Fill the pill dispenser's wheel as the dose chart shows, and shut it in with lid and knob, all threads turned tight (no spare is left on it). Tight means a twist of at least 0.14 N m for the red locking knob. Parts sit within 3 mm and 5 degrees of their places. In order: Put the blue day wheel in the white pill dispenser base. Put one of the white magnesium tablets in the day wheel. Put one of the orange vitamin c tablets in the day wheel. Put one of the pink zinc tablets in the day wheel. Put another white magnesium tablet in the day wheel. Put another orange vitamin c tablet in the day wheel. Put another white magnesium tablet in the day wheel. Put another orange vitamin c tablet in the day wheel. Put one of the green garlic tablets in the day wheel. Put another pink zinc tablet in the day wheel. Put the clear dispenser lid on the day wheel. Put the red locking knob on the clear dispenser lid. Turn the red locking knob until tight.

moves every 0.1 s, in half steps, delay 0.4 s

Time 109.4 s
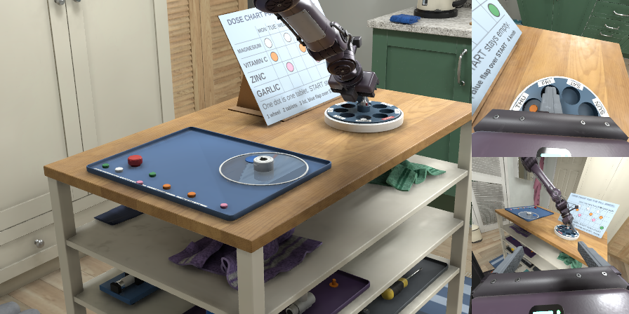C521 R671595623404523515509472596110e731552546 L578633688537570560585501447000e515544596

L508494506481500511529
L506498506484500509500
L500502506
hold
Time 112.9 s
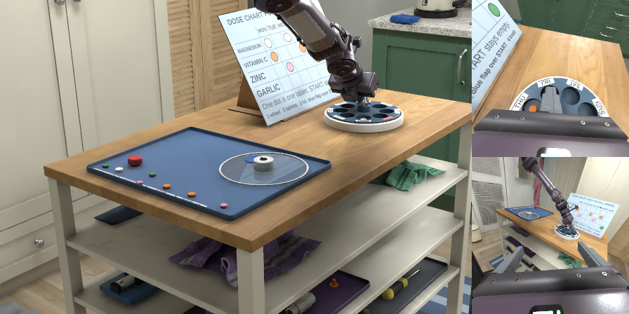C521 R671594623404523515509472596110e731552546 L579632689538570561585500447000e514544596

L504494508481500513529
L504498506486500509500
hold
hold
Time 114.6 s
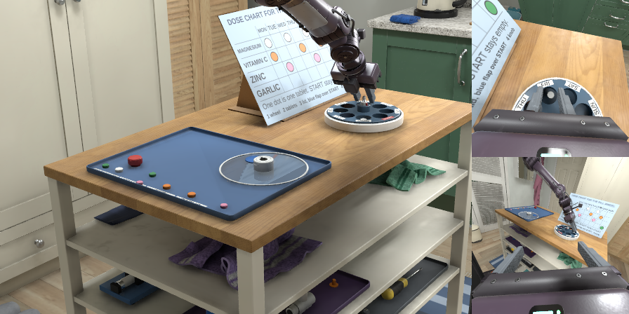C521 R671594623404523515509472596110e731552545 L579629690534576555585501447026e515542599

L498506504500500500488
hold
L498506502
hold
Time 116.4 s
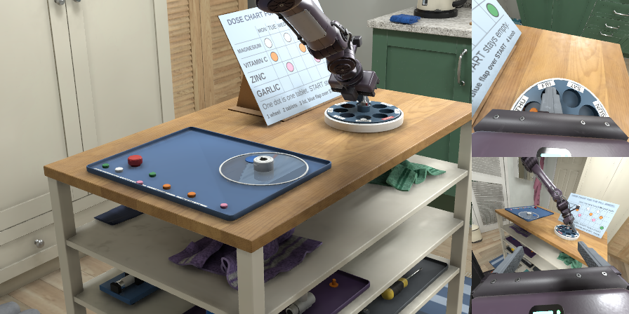C521 R671594623404523515509472596110e731552546 L579632690538570560585500447000e515544597

L496492498496500502500
L500488500488500509500
L504492500481500513529
L504498500484500509500
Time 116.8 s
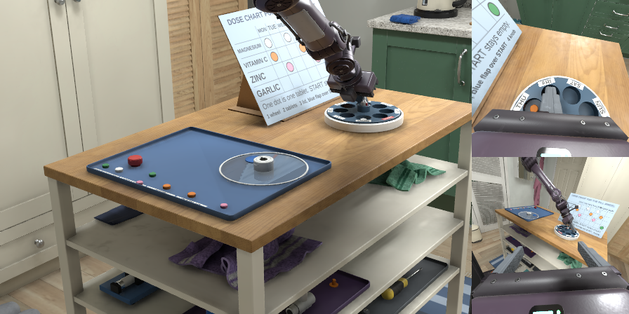C521 R671594623404523515509472596110e731552546 L578632689538570560585500447000e514544597

hold
hold
L496504504
hold
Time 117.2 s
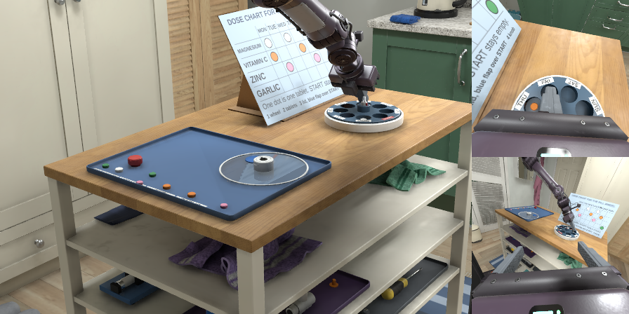C521 R671594623404523515509472596110e731552545 L579630688533578553585500447000e515541599

hold
hold
hold
hold
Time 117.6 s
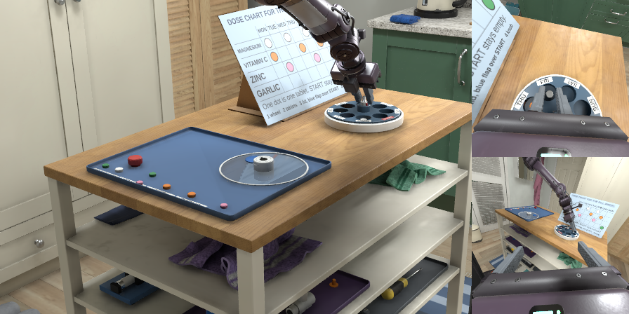C521 R671594623404523515509472596110e731552545 L579630688533579552585500447028e515541600

L501508512500500500483
L503508518500500500471
L503508514
hold
hold
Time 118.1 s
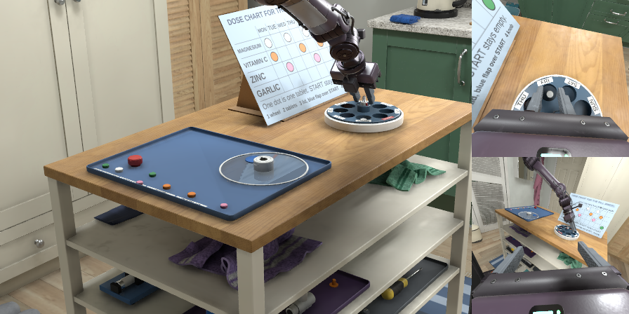C521 R671594623404523515509472596110e731552545 L579630689533579552585500447029e515542600

hold
hold
hold
L498512504
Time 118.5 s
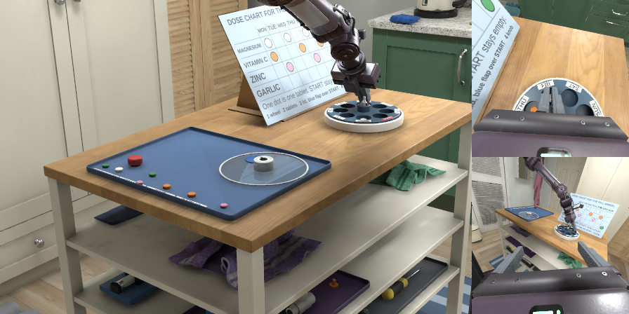C521 R671594623404523515509472596110e731552545 L579630690533579552585500447000e516542601

L498520504
L500522502
L498520502
L496514500
L492514496
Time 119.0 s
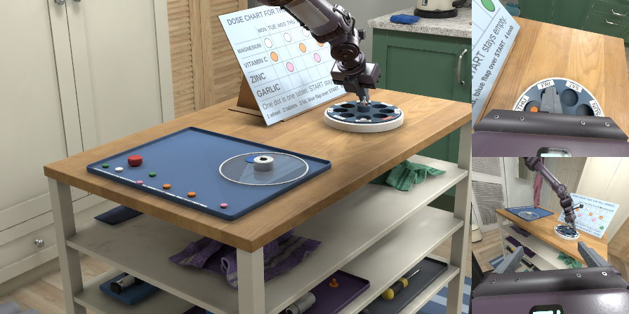C521 R671594623404523515509472596110e731552545 L579631690533579552585500447000e517543601

L490514494
L490514494
hold
L494512498
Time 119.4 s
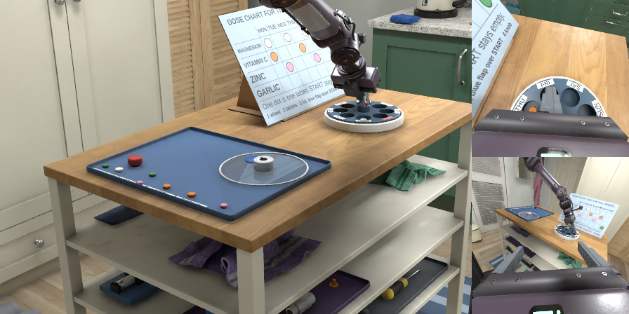C521 R671594623404523515509472596110e731552545 L580633690533578553585500447000e517543601

L494504498
L494496498
L498488498
L500486496500500500529
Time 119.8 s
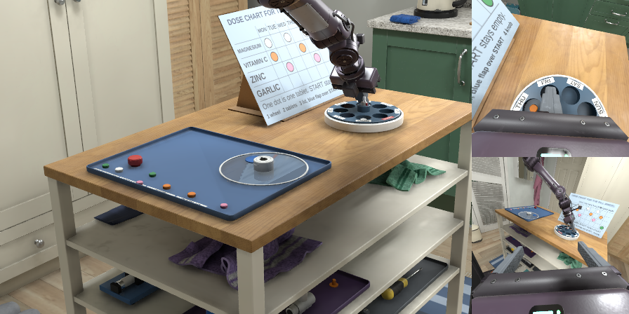C521 R671594623404523515509472596110e731552546 L579633689533578553585500447000e516543600

hold
hold
L498504504
hold
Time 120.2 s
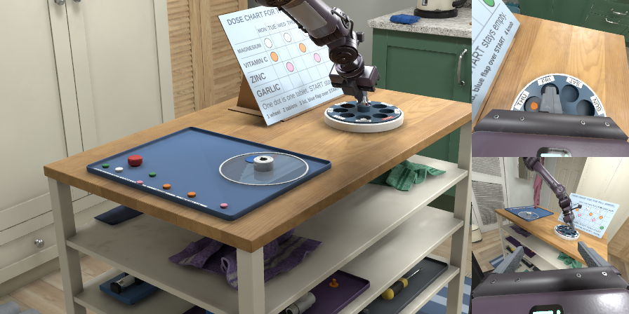C521 R671594624404523515509472596110e731552545 L578630688533579552585500447000e514541599

hold
hold
hold
hold
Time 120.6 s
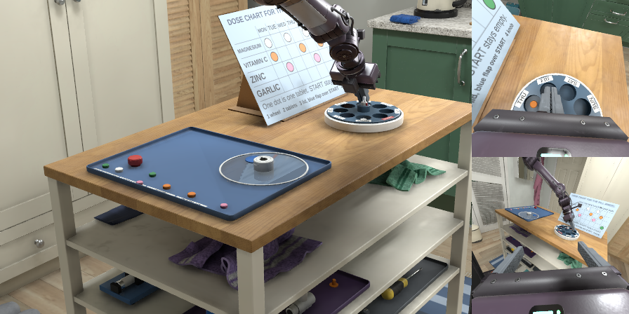C521 R671594623404523515509472596110e731552545 L578630687533579552585500447016e514541599

hold
L496486502498496500500
L492466496494492500500
L475450477492484500500
L456450454488478501497
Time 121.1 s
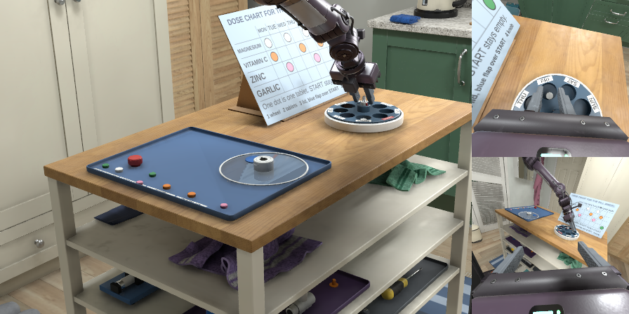C521 R671594623404523515509472596110e731552545 L578629687533579552585500447029e514541599

L432466429488472501500
L418488412488470501500
L413504402488468501500
L413508402488468501500
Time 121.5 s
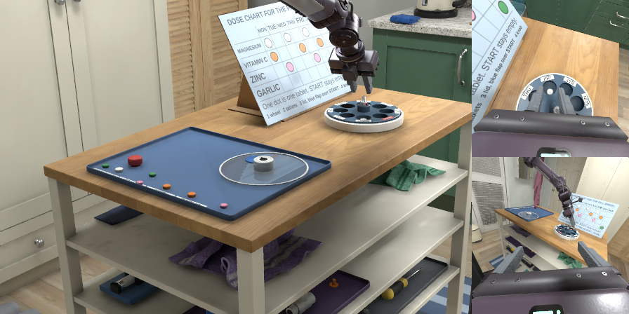C521 R671594624404523515509472596110e731552545 L573619682526582551590498457029e507535595

L415508404490468500500
L413506406490468502500
L413506404492468502500
L413506402494468502500
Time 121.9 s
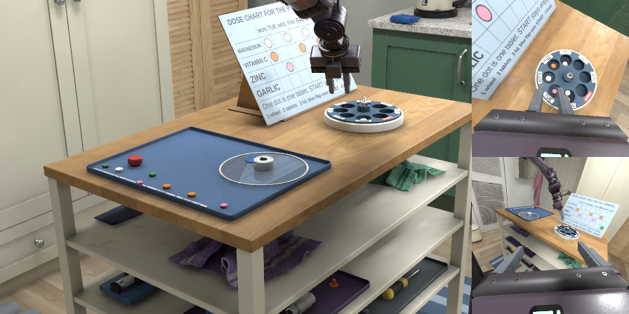C521 R671594623404523515509472596110e731552546 L555617660514586549598496480026e495524580

L413506402494468502500
L411504404494468502500
L411504404496468502500
L413504404498468504500
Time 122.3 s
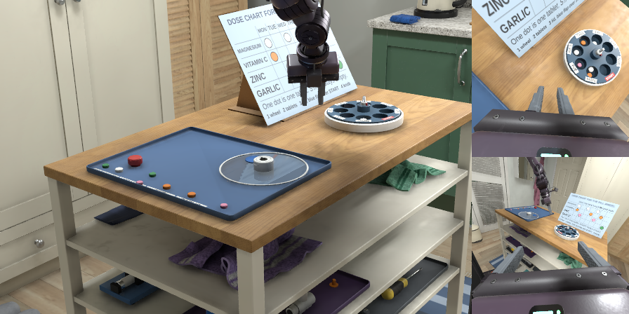C521 R671594623404523515509472596110e731552546 L536617638501589546600497505026e489508569

L413504404500466504500e507438474
L413504406500466504500e509450482
L411504406502468504500e510458490
L411504402502468506500
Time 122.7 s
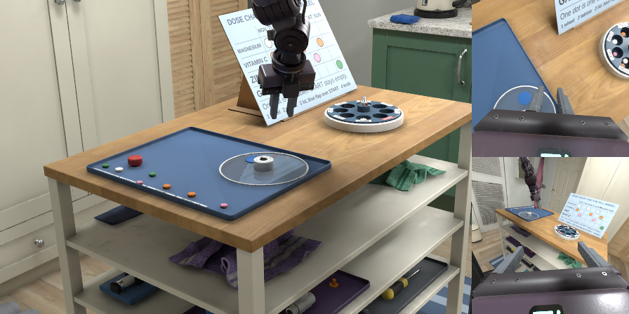C521 R671594623404523515509472596110e731552546 L517617616488590542596499529026e489492563

L411502404504468506500
L413506406504468506500
L413514408506468506500
L420524412508468506500
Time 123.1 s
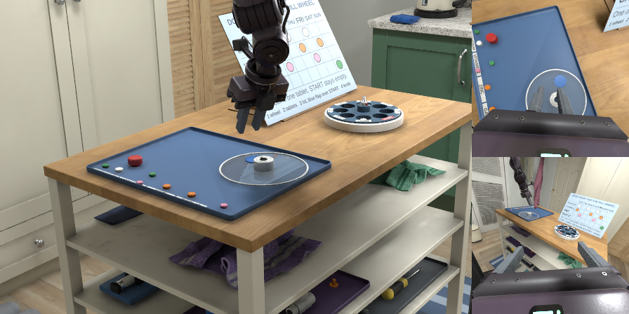C521 R671594623404523515509472596110e731552546 L501617597476589539587501550026e490485560

L437540433508472506500
L458550456506476506500
L477546479504484504500
L490534494502492502500
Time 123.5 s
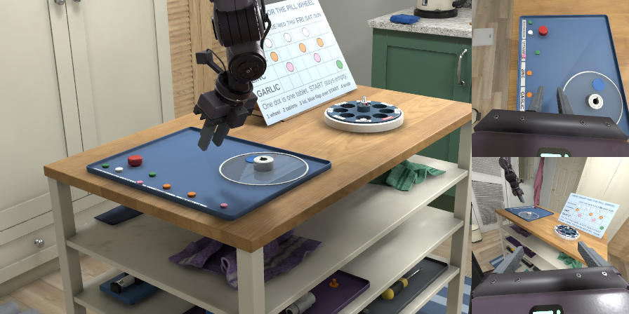C521 R671594623404523515509472596110e731552546 L480618573462585535569502572026e490486561

L496522502
L498516502500498500500
hold
L498508504
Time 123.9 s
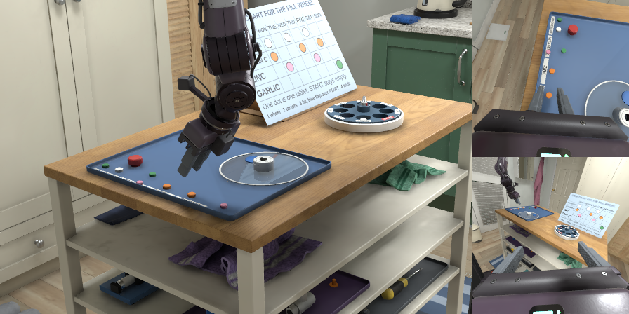C521 R671594623404523515509472596110e731552546 L474627566455583533559500581026e489497562

hold
hold
hold
L498522504
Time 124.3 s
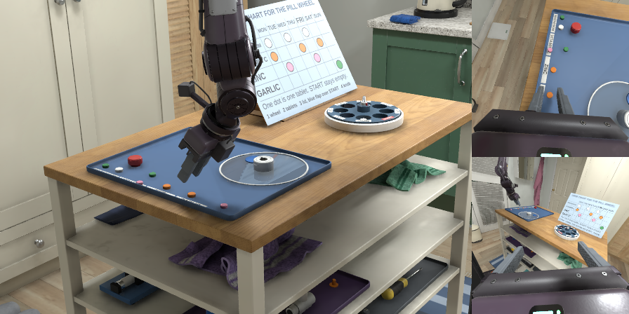C521 R671594623404523515509472596110e731552546 L474628566454583532558500581026e489499562

L498540504
L498544504
L496538504
L498524504
hold
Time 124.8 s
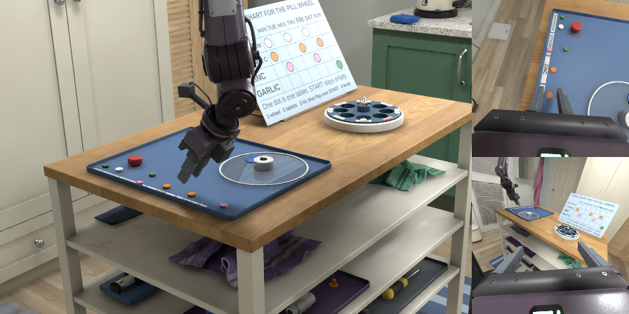C521 R671594623404523515509472596110e731552546 L474630566454583532558500581026e489500562

L498506502
L498506502500500500486
hold
L496504504
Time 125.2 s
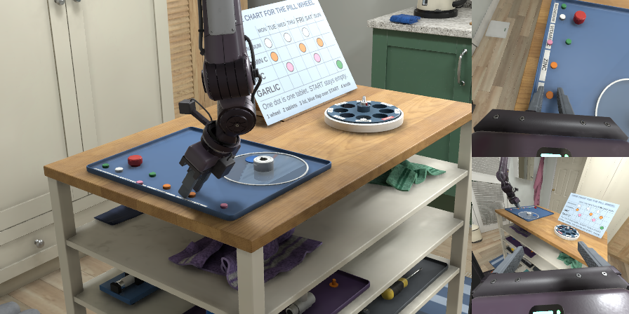C521 R671594623404523515509472596110e731552546 L474637566454583533558500581026e489507563

hold
hold
hold
L500484504498502500495
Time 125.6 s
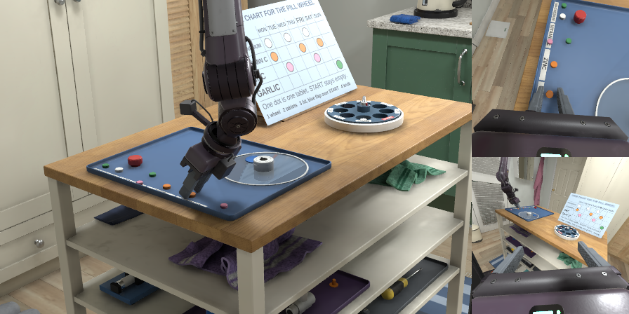C521 R671594623404523515509472596110e731552546 L474637566454583532558500581015e489507563

L502460508498506498500
L517436523498512496500
L534424540496518496500
L557436567496524496500
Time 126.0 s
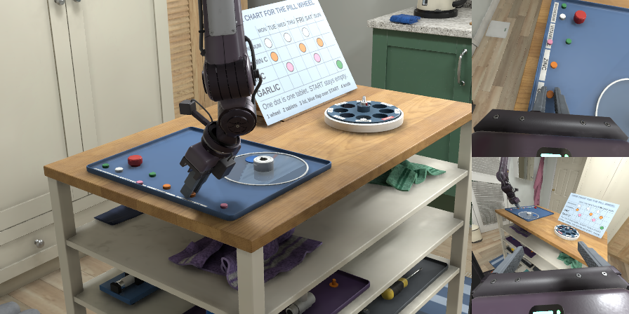C521 R671594623404523515509472596110e731552546 L474635566454583532558501581015e489505563

L578460590496526496500
L589484600496526496500
L591500602496526494500e500500492
L591508604496526494500
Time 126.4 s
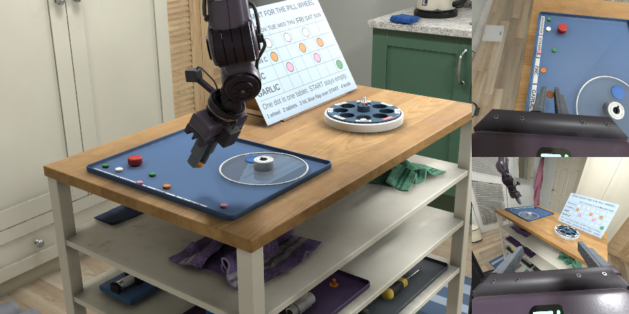C521 R671594623404523515509472596110e731552546 L482620574460585535568502573015e490488561

L591508604498524496500
L593506602498524498500
L593504602498526498500
L591504604498526496500
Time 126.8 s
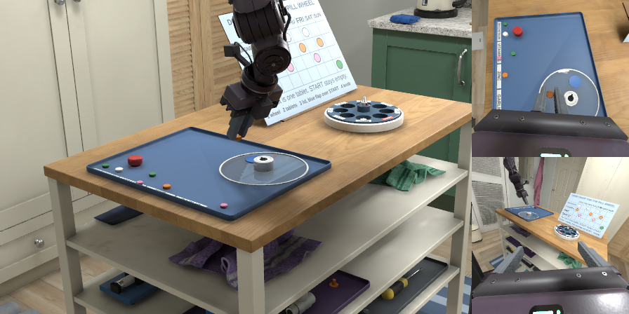C521 R671594623404523515509472596110e731552546 L502617596470587539581502558015e490487560

L591504604500524496500
L591504602502524498500
L593504602502524498500
L591502602502524500500
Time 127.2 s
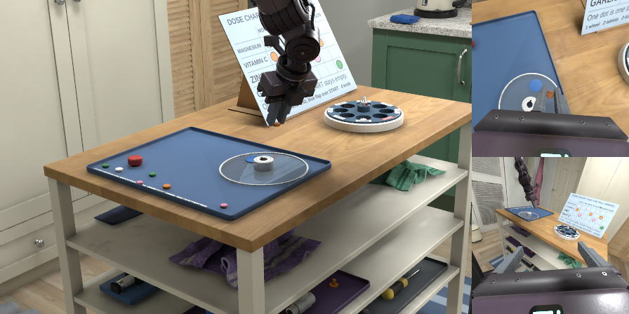C521 R671594623404523515509472596110e731552546 L523618617479588543591501542015e489499564

L593502602502524500500
L593504602502524500500e539572570
L591504602502524500500
L591502600504526500500
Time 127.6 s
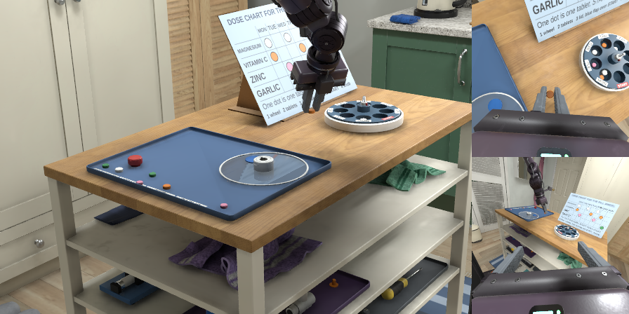C521 R671594623404523515509472596110e731552546 L542618637488588547596499527015e490512571

L593504598504526498500
L591508598506524498500
L587516596506524500500
L570536577506522502500
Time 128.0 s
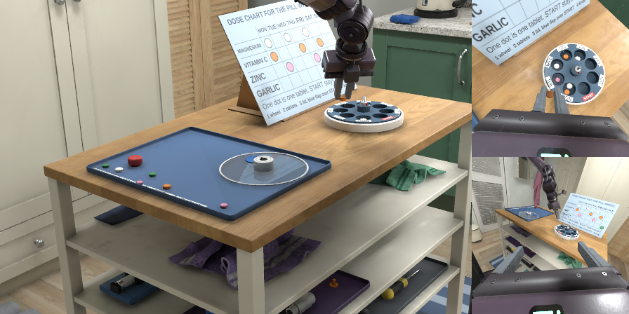C521 R671594624404523515509472596110e731552546 L565617661498587550600500505015e502531590

L549552554506520500500
L523552527506514500500
L506540510504508500500
L498528502
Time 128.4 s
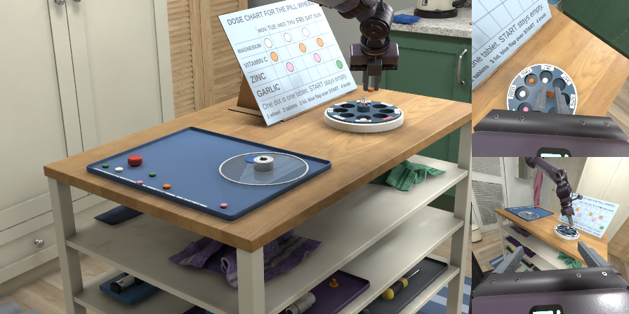C521 R671594623404523515509472596110e731552546 L582619679506585553599499489015e513538600

L496520502
hold
L498510502
hold
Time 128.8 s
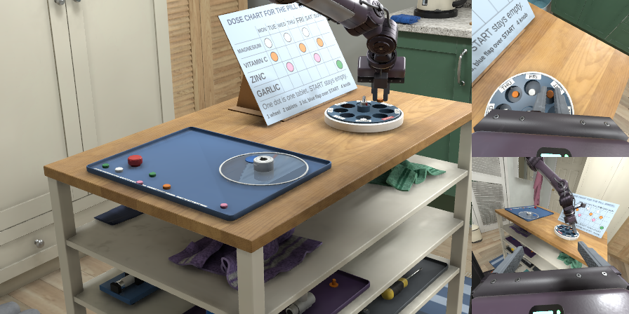C521 R671594623404523515509472596110e731552545 L587629685511583555598500480015e520542605

hold
hold
L498508500500502500508
L498510500
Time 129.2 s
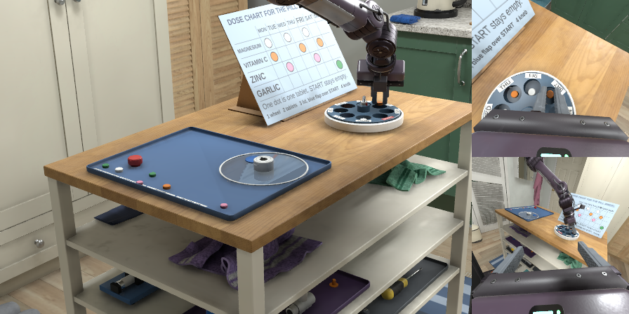C521 R671594623404523515509472596110e731552545 L587630684511583555598500480015e521543605

L498510502
hold
L498504502
L498504502500498500513
hold
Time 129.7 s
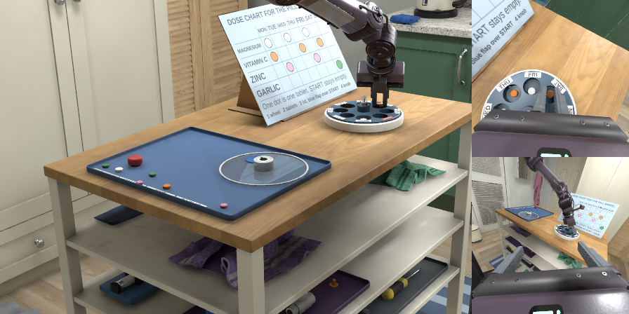C521 R671594623404523515509472596110e731552545 L587631684511583555598500479015e521543605

hold
hold
L498504504500500500503
hold
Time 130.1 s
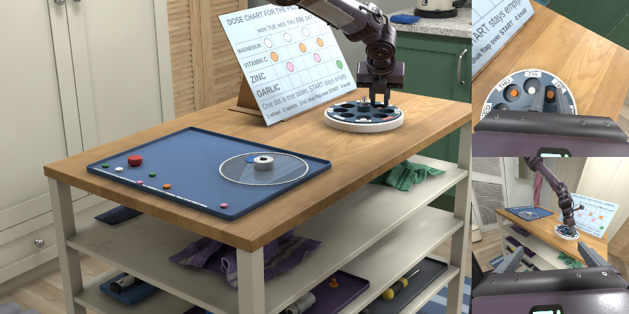C521 R671594623404523515509472596110e731552545 L587631684511583555598501480028e521543605

hold
hold
L502500504508512496481
L504498504516522491500
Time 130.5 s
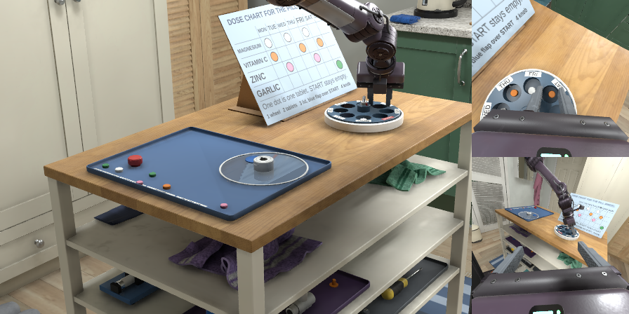C521 R671594623404523515509472596110e731552545 L587631684511583555598501480031e521543605

L500500502522526491500
L502502502524524493500
L500504504516516495500
L500504504506506498500
hold
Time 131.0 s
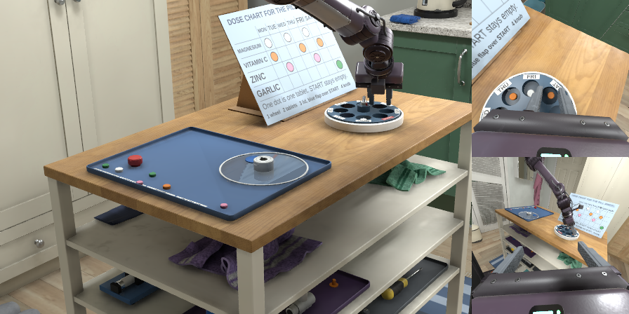C521 R671594623404523515509472596110e731552545 L588630684520578560595499470020e517541602

L498506502500500500488
hold
L498504502
hold
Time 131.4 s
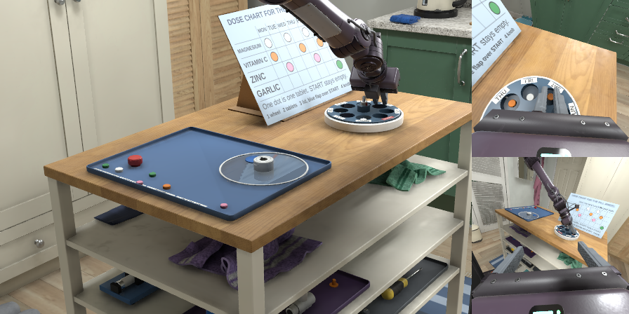C521 R671594623404523515509472596110e731552546 L588630684528571565592500461012e516541601

L498506504
L498512504
L500520504
L500522502
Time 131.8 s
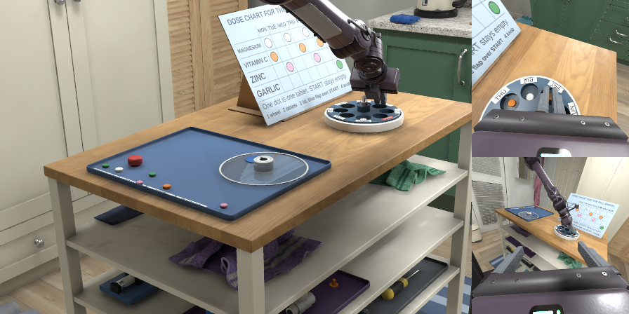C521 R671594623404523515509472596110e731552545 L588630684528571565592500461000e515541601

L498520502
L494514504
L492512502
L490510502
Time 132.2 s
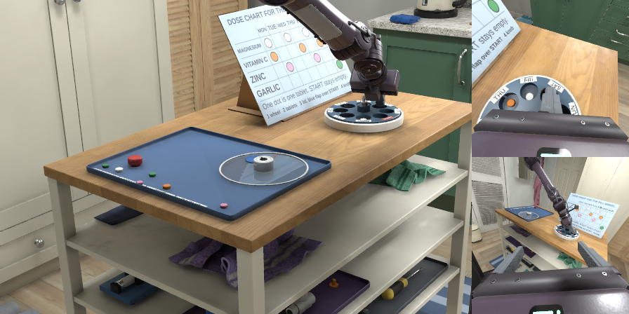C521 R671594623404523515509472596110e731552545 L588631684528571565592500461000e516542601

L490510502
L492510502
hold
L494500502
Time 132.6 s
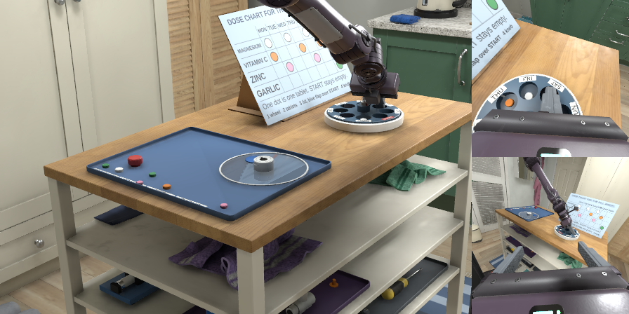C521 R671594623404523515509472596110e731552546 L588633684528570565592500461000e517542601

L496490500496500502500
L502486504486500505500
L504492504478500509528
L504498502484500507500
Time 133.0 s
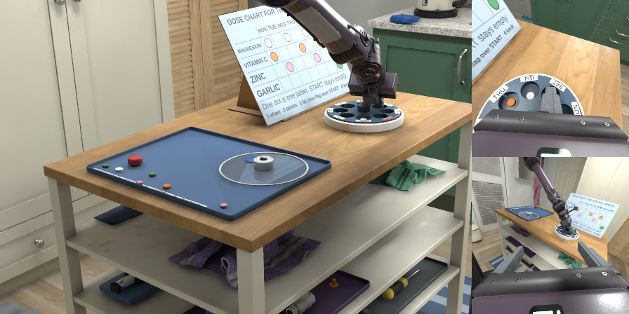C521 R671594623404523515509472596110e731552546 L587633684528571565592500461000e516542601

hold
hold
hold
hold
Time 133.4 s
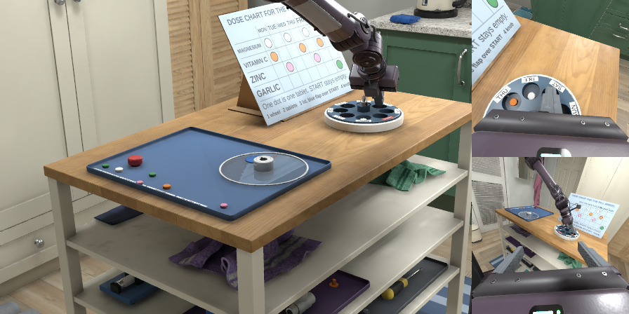C521 R671594623404523515509472596110e731552546 L588629684525578557592500461000e517540603

hold
hold
hold
hold
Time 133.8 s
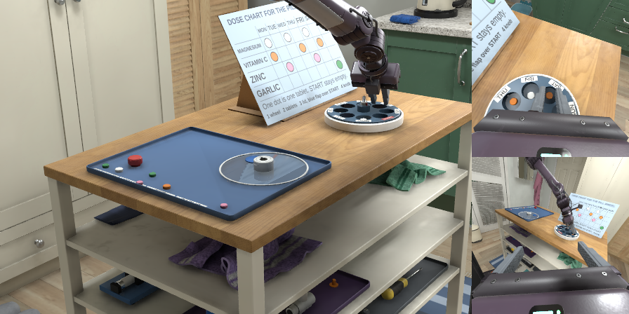C521 R671594623404523515509472596110e731552545 L588630684524579557592500461028e517540603

L496484502498498500500
L488464497496494500500
L465450484494486500500
L442448465490478498497
L413466448490474498500
L395490435490474500500
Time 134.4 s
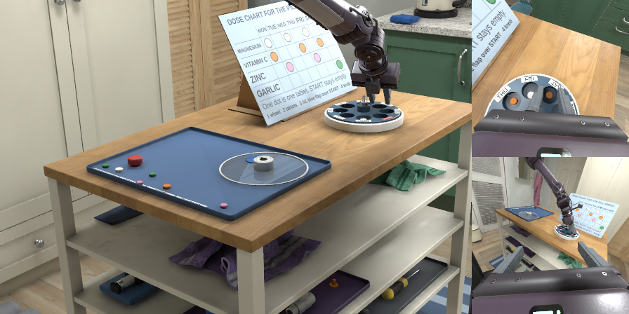C521 R671594623404523515509472596110e731552545 L588626684524579556592499462028e515538603

L386504429490474500500
L386506429492472500500
L388506429492472500500
L388506429492472500500
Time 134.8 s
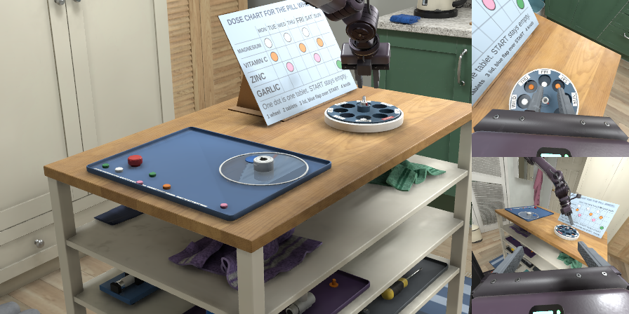C521 R671594623404523515509472596110e731552545 L573617674515583554597497478028e503529593

L387506431494472500500
L386508429494472502500
L386506427496472502500
L388506429496472502500
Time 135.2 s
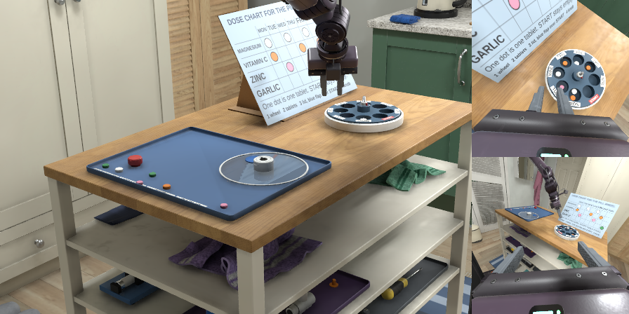C521 R671594623404523515509472596110e731552546 L548616658503586551600497499025e493518578

L387506431498472502500
L386506429498472502500
L386504429500472504500e502440458
L388504429500472504500e504442458
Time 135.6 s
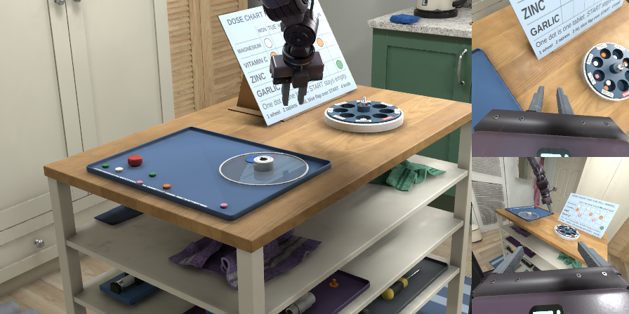C521 R671594623404523515509472596110e731552546 L523617641492587548598498521025e489504567

L386502429500472502500
L384504430502472504500
L386504429504472504500
L388506429504472504500
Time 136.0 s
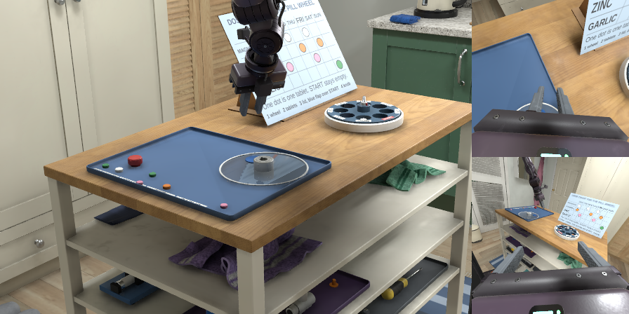C521 R671594623404523515509472596110e731552546 L499617625480587544591500541025e489493559

L389512431504472506500
L395524435504472506500
L415540448504474504500
L440550465504478504500
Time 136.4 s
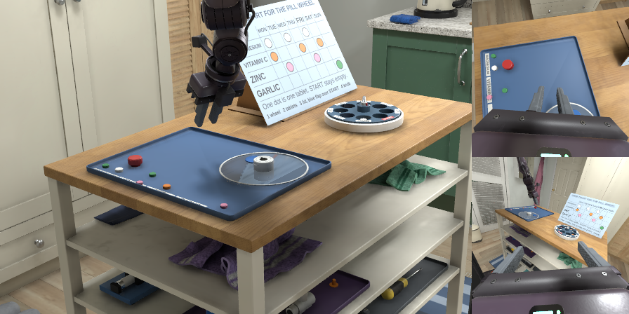C521 R671594623404523515509472596110e731552546 L474616609469586541580501560025e490487556

L467546484504486504500
L486536495502492504500
L496524500
L498514502500498500500
